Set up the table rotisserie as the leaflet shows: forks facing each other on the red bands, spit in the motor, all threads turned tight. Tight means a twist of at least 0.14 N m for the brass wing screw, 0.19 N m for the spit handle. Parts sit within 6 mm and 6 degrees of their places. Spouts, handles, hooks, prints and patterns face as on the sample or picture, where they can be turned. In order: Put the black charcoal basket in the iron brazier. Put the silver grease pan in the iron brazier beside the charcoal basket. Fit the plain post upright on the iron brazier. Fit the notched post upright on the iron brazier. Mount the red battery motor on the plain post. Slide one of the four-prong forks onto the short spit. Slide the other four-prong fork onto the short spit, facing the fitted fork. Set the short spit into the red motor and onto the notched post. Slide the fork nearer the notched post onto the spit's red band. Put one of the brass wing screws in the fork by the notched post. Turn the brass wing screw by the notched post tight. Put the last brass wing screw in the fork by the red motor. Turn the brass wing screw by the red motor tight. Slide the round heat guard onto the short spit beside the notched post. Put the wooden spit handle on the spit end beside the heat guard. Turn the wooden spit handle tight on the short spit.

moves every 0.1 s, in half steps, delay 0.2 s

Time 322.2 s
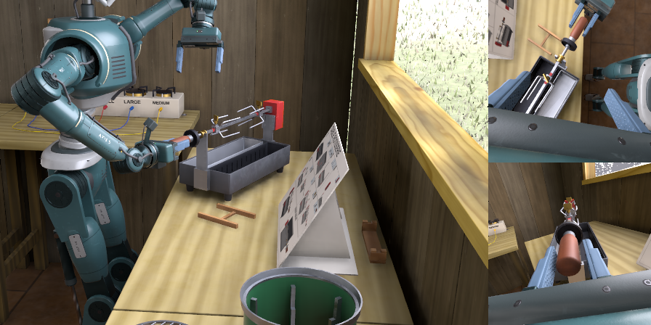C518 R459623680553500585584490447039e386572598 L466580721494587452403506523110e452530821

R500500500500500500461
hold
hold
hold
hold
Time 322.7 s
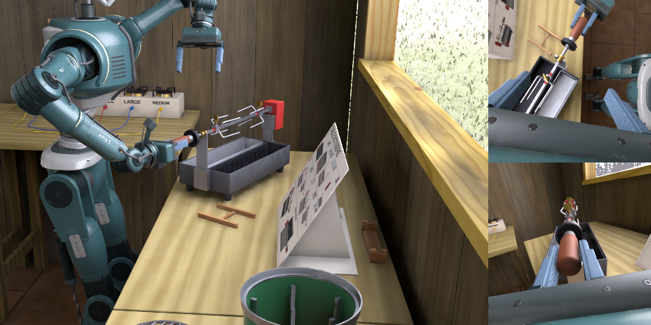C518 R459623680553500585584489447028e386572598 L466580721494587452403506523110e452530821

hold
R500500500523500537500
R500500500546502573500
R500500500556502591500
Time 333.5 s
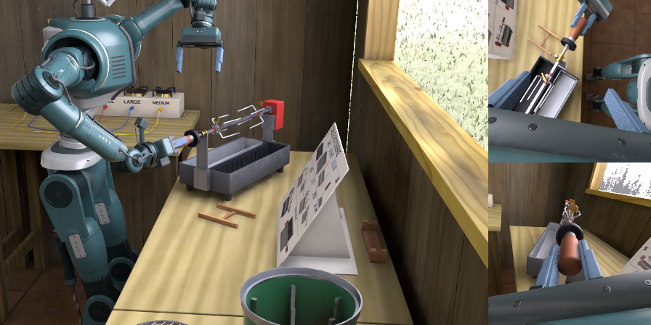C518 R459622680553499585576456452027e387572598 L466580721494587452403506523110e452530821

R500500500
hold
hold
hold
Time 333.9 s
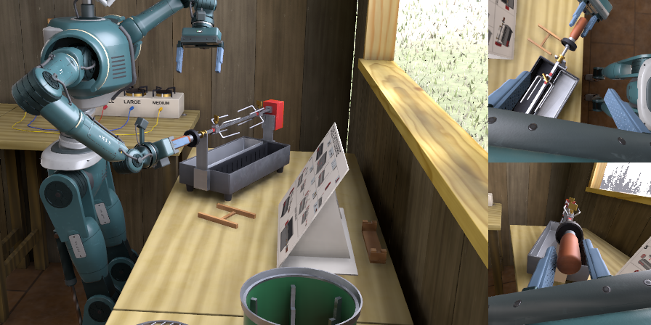C518 R459623680553500585576456452039e387572598 L466580721494587452403506523110e452530821

R500500500477500461500
R500500500454498425500
R500500500444498411500
R500500500444500411500
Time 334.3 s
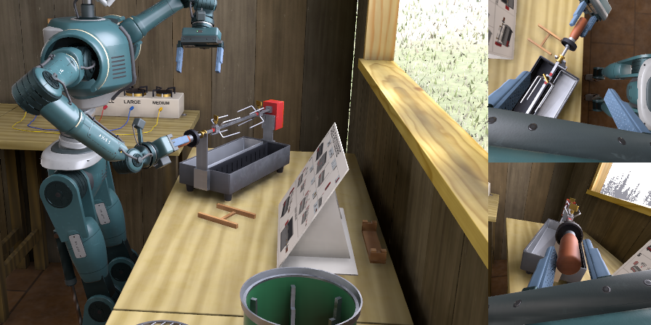C518 R459623680553500584566438458039e387572598 L466580721494587452403506523110e452530821

R500500500444500411500
R500500500444500411500
R500500500444498409500
R500500500442498409500
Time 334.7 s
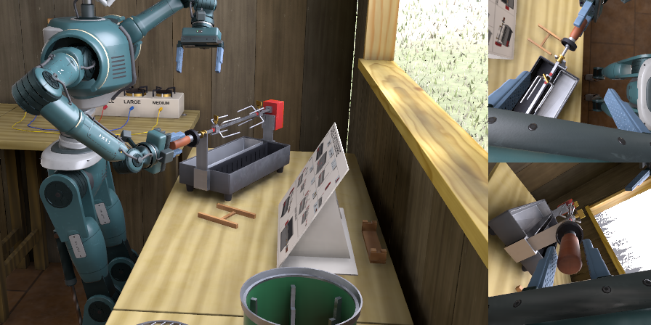C518 R459623680553500585512401493039e387572598 L466580721494587452403506523110e452530821

R500500500442500411500
R500500500444500411500
R500500500444498409500
R500500500444498409500
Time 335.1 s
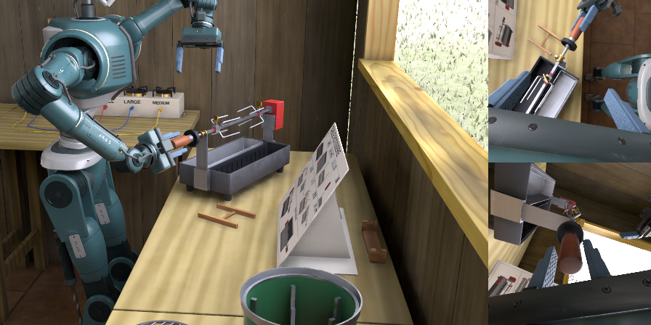C518 R459623680554500584450420532039e387572598 L466580721494587452403506523110e452530821

R500500500444500411500
R500500500444500411500
R498500500444500411500
R500500500442500409500
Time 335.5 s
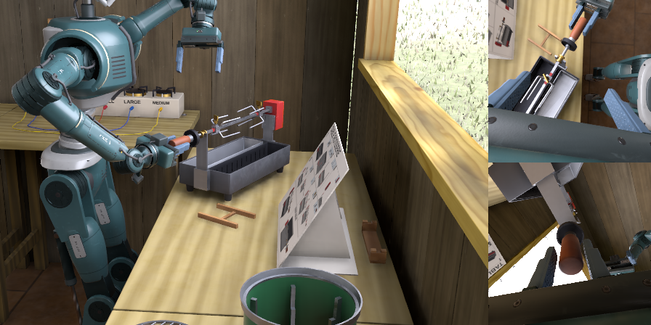C518 R459623680553500585416485553039e387572598 L466580721494587452403506523110e452530821

R500500500442500409500
R500500500444498411500
R500500500444498411500
R500500500444500409500
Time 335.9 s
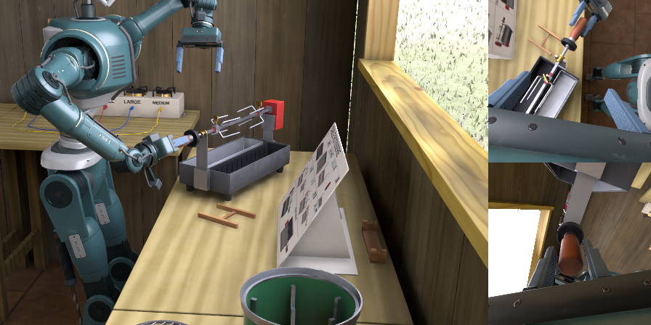C518 R459623680553500585432559543039e387572598 L466580721494587452403506523110e452530821

R500500500444500409500
R500500500448500417500
R500500500465500447500
R500500500486500480500
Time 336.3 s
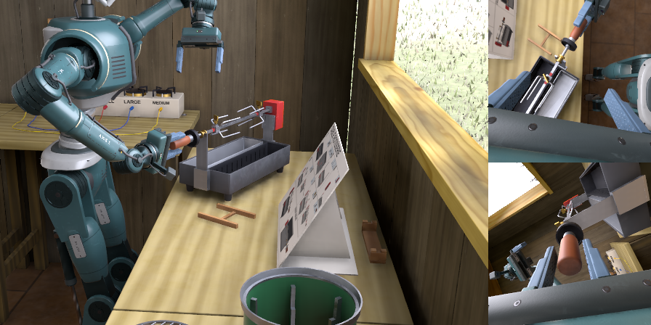C518 R459623680553500585486599509039e387572598 L466580721494587452403506523110e452530821

hold
hold
R500500500500500500461
hold
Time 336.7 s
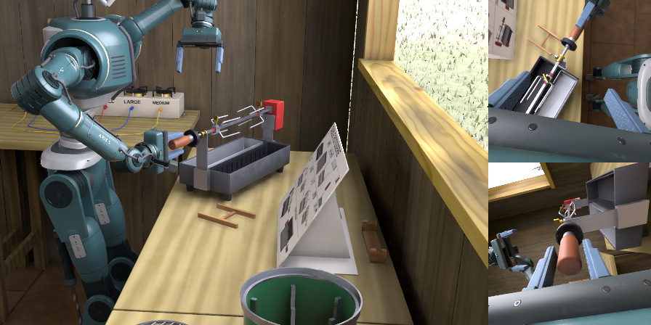C518 R459623680553500585501600499039e387572598 L466580721494587452403506523110e452530821

hold
hold
hold
hold
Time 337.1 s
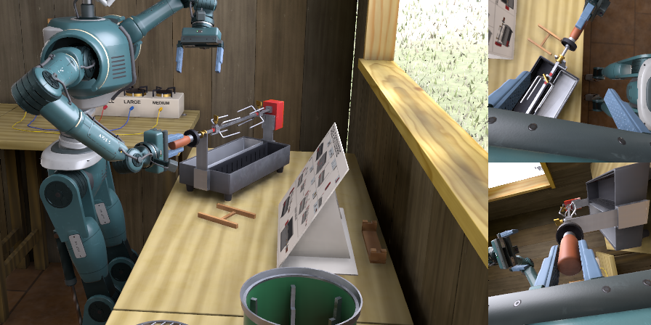C518 R459623680553500585502600499027e387572598 L466580721494587452403506523110e452530821

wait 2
R500500500521500535500
R500500500542500567500
R500500500550500581500
R500500500552500583500
R500500502552500585500
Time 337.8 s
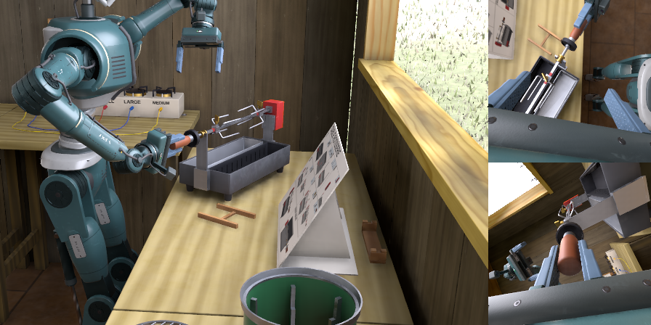C518 R459623680553500585478597514027e387572598 L466580721494587452403506523110e452530821

R500500502552500585500
R500500502552500587500
R500500502552500587500
R500500502552498587500
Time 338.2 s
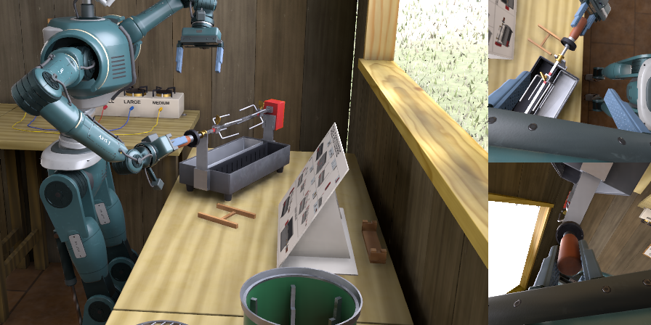C518 R459623680554499584427550547028e387572598 L466580721494587452403506523110e452530821

R500500500552498587500
R500500500554500587500
R498500502550500579500
R500500502533500553500
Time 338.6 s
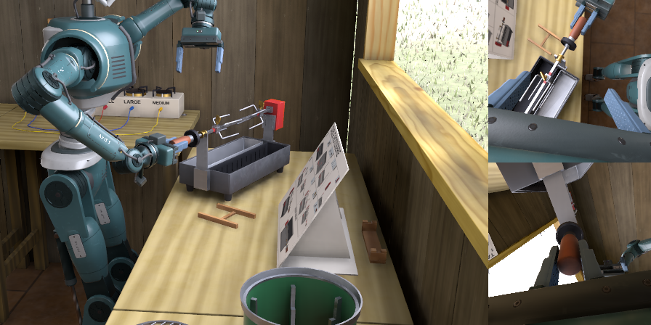C518 R459623680554500584416490553028e387572598 L466580721494587452403506523110e452530821

hold
R500500500
hold
hold
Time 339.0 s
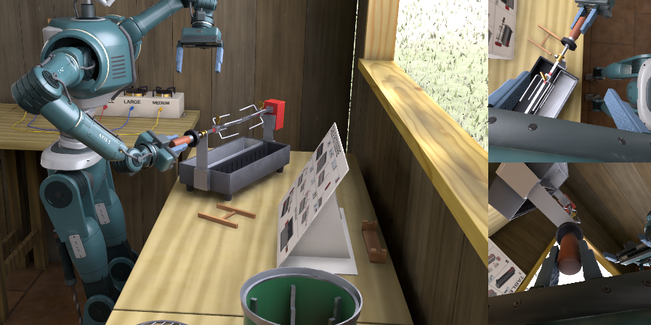C518 R459623680553500585428449546027e387572598 L466580721494587452403506523110e452530821

R500500500496500494500
R500500500490500484500
R502500502487500478500
R502500500487500476500
R502500500492500484500
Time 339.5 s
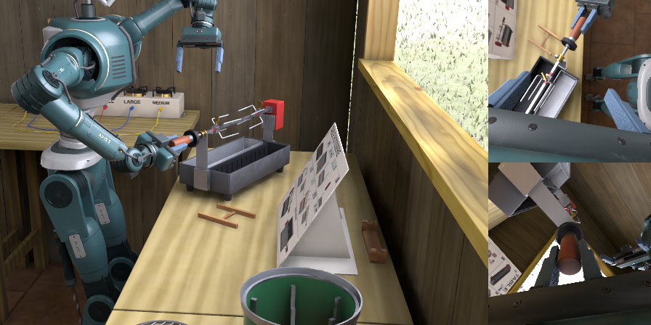C518 R459623680553501585424456548027e387572598 L466580721494587452403506523110e452530821

hold
hold
R500500498500500500523
hold
